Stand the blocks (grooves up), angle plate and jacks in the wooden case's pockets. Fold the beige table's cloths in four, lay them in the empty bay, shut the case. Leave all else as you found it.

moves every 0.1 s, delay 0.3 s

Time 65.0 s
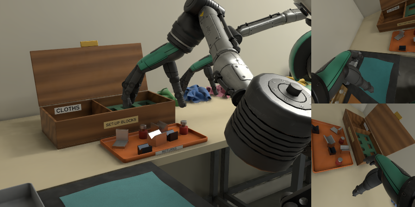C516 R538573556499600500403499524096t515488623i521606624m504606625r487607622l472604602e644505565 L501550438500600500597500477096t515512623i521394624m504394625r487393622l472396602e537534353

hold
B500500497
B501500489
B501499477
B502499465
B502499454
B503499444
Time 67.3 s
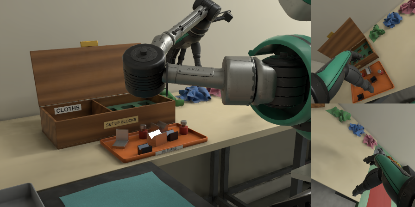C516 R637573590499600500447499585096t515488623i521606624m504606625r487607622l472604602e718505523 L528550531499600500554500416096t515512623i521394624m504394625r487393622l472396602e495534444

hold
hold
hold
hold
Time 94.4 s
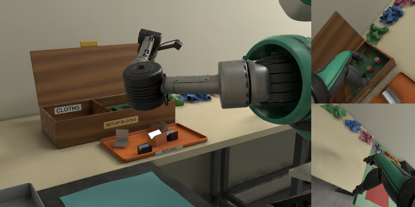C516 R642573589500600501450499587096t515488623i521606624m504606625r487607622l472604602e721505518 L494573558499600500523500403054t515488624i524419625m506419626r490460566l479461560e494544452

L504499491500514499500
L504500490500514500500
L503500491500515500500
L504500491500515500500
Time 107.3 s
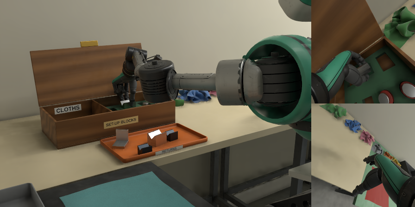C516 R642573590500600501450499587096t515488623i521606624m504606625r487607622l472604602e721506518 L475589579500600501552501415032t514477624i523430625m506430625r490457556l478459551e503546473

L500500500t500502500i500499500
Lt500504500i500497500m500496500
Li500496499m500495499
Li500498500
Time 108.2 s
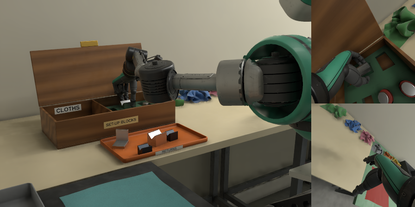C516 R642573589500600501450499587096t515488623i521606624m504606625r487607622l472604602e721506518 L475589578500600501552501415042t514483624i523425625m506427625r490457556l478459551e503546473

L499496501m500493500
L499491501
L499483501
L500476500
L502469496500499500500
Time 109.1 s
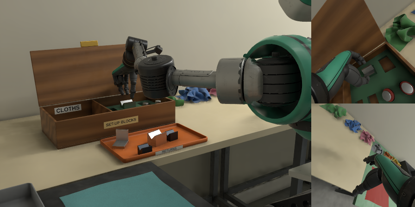C516 R642573590500600501450499587096t515488623i521606624m504606625r487607622l472604602e721506518 L475578577500600501553501415045t514483624i523426626m505420625r490457556l478459551e502543473

L517499460499495499500m500497500r500503504l500500502
L518501458499495499500t500501500i500498500
L517502458499495499500r500501503
L518503458499496499500r500500502l501500502
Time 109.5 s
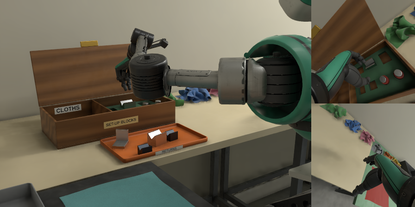C516 R642573589500600501450499587096t515488623i521606624m504606625r487607622l472604602e721506518 L480573566499600501557501418050t515486624i523422626m506421625r490458561l478460555e497541462

L518502458499496499500e495497462
L517502457499495500500r500499502
L517501457499495500500l500500501
L518502458499495499500
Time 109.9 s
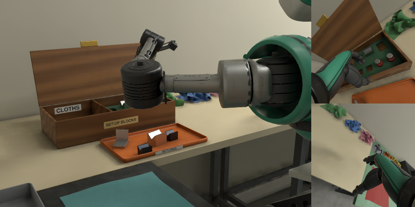C516 R642573589500600500450499587096t515488623i521606624m504606625r487607622l472604602e721506518 L487574549500600501562501421051t515486624i523420626m506420625r490460565l478460558e493542447

L518502458499495499500l500501501
L517503459499495499500
L516505461499496499500
L514513468499497499500
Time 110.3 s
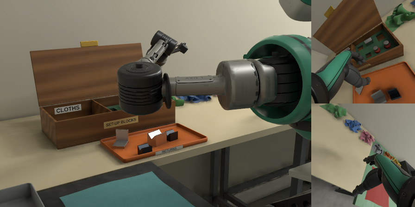C516 R642573589500600500450499587096t515488623i521606624m504606625r487607622l472604602e721505518 L494574532499600501567501426051t515486624i523420626m506420625r490459566l478460559e493541432

L511523475499498500500
L507534484
L505540490
L503538496
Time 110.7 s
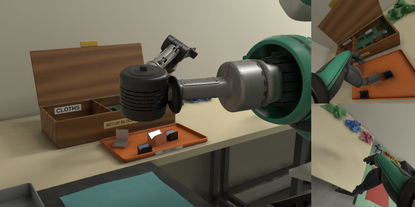C516 R642573589500600501450499587096t515488623i521606624m504606625r487607622l472604602e721505518 L500578518500600501571501430051t515486624i523420626m506420625r490459566l478461560e495540418

L501530498
L500520499
L500512499
L500506500
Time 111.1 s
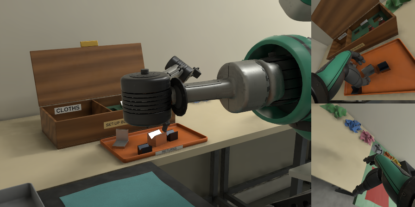C516 R642573589500600501450499587096t515488623i521606624m504606625r487607622l472604602e721505518 L502593514500600500572501430051t515486624i523420626m506420625r490459566l478461560e496541413

hold
hold
hold
hold
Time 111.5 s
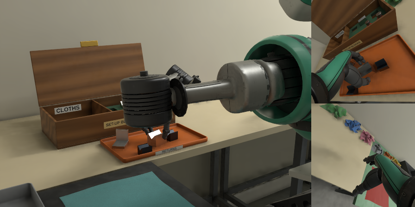C516 R642573589500600501450499587096t515488623i521606624m504606625r487607622l472604602e721505518 L502597514500600500572501430051t515486624i523420626m506420625r490459566l478461560e496542413

Lt500497500i500503500m500503500
Lt500495500i500505500m500505500
Lm500505500
Lt500496500i500505500m500505500
Lt500496500i500505500m500505500
Li500505500m500505500
Lt500496500i500505500m500505500
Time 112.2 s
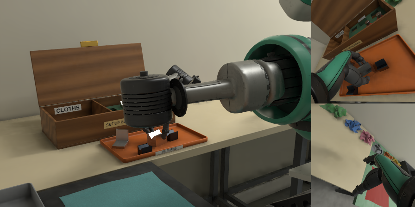C516 R642573589500600501450499587096t515488623i521606624m504606625r487607622l472604602e721505518 L502597514500600500572501430042t515482624i523425626m506425625r490459566l478461560e496543413

Lt500501500i500501500m500501500
Lt501486497i499507498m500507497r500500498l501499499
Lt502471492i499514496m500513495r500500497l501500497
Lt504461486i498519494m499518493
Lt504463486i498519494r500500497l501500497
Lt504462485i498521493m499520492r500500497
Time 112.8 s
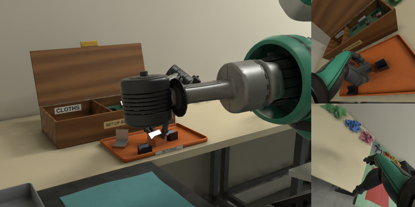C516 R642573589500600501450499587096t515488623i521606624m504606625r487607622l472604602e721505518 L502597514500600500572501430034t515479624i523430625m506430625r490459566l479461559e496543413

Ll501499498
Lr500500497l500500498
hold
Lr500500497l500500498
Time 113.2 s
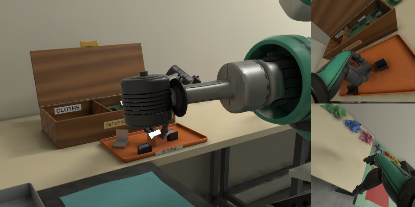C516 R642573589500600501450499587096t515488623i521606624m504606625r487607622l472604602e721505518 L502597514500600500572501430032t515477624i524430625m506430625r490460562l479461555e496543413

hold
hold
L500500500r500499498l500499499
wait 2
L500496500r499499499l500499499
L500491501
L499482502
L498474503r500498499
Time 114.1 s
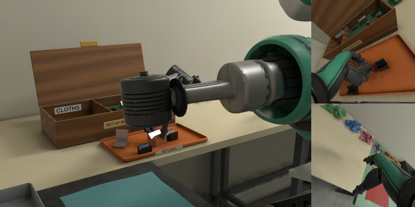C516 R642573589500600501450499587096t515488623i521606624m504606625r487607622l472604602e721505518 L502597514500600500572500430032t515477624i524430625m506430625r490459557l479459552e496543413

L494463509
L489458515
L486456519e494494519
L485459520e494493520
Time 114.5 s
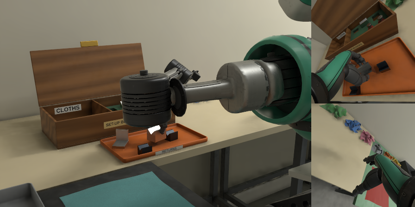C516 R642573589500600501450499587096t515488623i521606624m504606625r487607622l472604602e721505518 L501592515500600500572500430032t515477624i524431625m506430625r490458556l478459551e496542414

L483465522500501500500
L480474525500502500500
L476485529500504500500
L472493533501505500500
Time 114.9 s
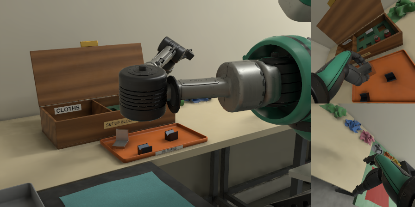C516 R642573590500600501450499587096t515488623i521606624m504606625r487607622l472604602e721506518 L496576521500600500572500430032t515477624i524431625m506430625r490457556l478459551e494540421

L470498536501506501500
L470500536501506501500
L470499536501506501500
L470499535501506501500
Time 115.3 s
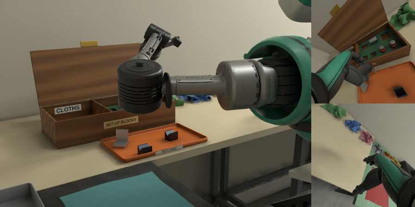C516 R642573589500600501450499587096t515488623i521606624m504606625r487607622l472604602e721506518 L487569533500600500568499427032t515477624i524431625m506430625r490457556l478459551e493540431

L470499536501507501500e505499533
L471500536501507501500e507497535
L471499535502506501500e509496537
L472502534501505501500e512499540
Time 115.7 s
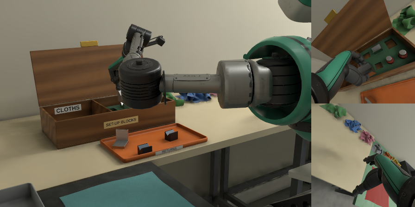C516 R642573589500600501450499587096t515488623i521606624m504606625r487607622l472604602e721506518 L474570547500600499562500421032t515477624i524431625m506430625r490457556l478459551e493541445

L476509528501504501500e512501534
L483520521501503501500e510505526
L489525512
L495525506t505462485m499519493
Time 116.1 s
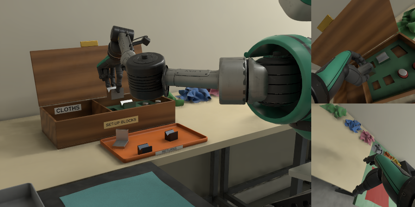C516 R642573589500600501450499587096t515488623i521606624m504606625r487607622l472604602e721505518 L463570562500600500554500416032t515477624i524431625m506430625r490457556l478459551e496539460

L498519502
L500512501
L500504500
hold
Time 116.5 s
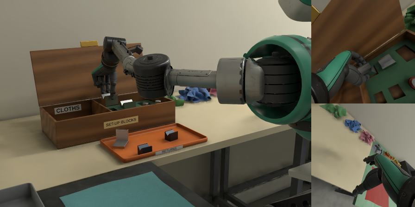C516 R642573590500600501450499587096t515488623i521606624m504606625r487607622l472604602e721505518 L458580568500600500552500414032t515477624i524431625m506430625r490457556l478459551e500542468

hold
hold
hold
hold
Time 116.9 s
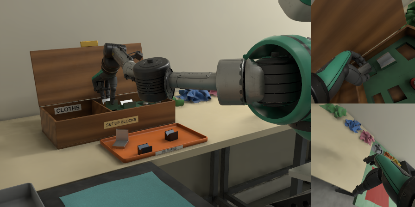C516 R642573590500600501450499587096t515488623i521606624m504606625r487607622l472604602e721505518 L457584568500600501552501415032t516477624i524431625m506431625r490457556l478459551e500544468

L501497499
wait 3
L500498499500501501500
L500498500500502501500
L500500500500502501500
L500501500
L501502499
L501502499
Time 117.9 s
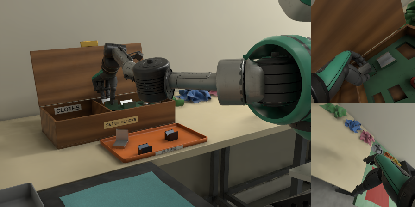C516 R642573590500600501450499587096t515488623i521606624m504606625r487607622l472604602e721505518 L457584568499600501551501414032t516477624i524431625m506431625r490457556l478459551e499544468

L501502500
L500502500
L500502500
L500502499
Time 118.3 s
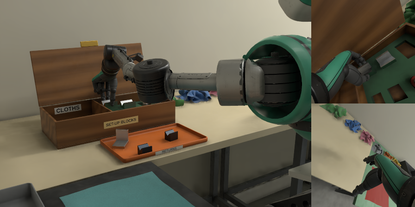C516 R642573590500600501450499587096t515488623i521606624m504606625r487607622l472604602e721505518 L457585568499600501550501413032t516477624i524431625m506431625r490457556l478459551e500545467

L501502499
L501502499
L501502500
hold
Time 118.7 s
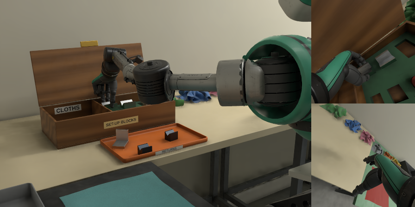C516 R642573590500600501450499587096t515488623i521606624m504606625r487607622l472604602e721505518 L457587568499600501550501413032t516477624i524431625m506431625r490457556l478459551e500545467

hold
L501500499t503470490i497516496m499514495
L501499499t501489498i499505499m500505499
Lt500501500i500499500m500499500
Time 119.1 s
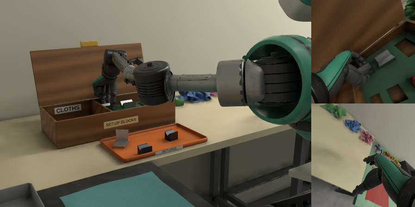C516 R642573589500600501450499587096t515488623i521606624m504606625r487607622l472604602e721505518 L457588568498600501550501413032t516477624i524431625m506431625r490457556l478459551e500546467

Lt500502500i501499500
Lt500502500i501499500m500499500
Lt500502500i500499500m500499500
Lt500503500i500497500m500497500
